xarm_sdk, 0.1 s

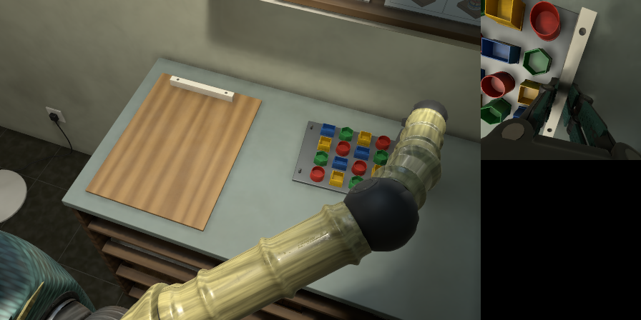R 795 -710 40, 1 0 -100, 3 -100 0, 19. Base. Camera -14 -488 1091, 54 17 -82, 31 -95 1
arm.set_servo_cartesian([794.5, -709.6, 40.2, -180.0, -0.3, 1.5])
arm.set_gripper_position(146)
base.move(0.0, 0.0, 0.0)

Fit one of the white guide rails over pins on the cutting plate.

arm.set_servo_cartesian([795.1, -709.4, 37.3, -180.0, -0.7, 1.5])
arm.set_gripper_position(224)
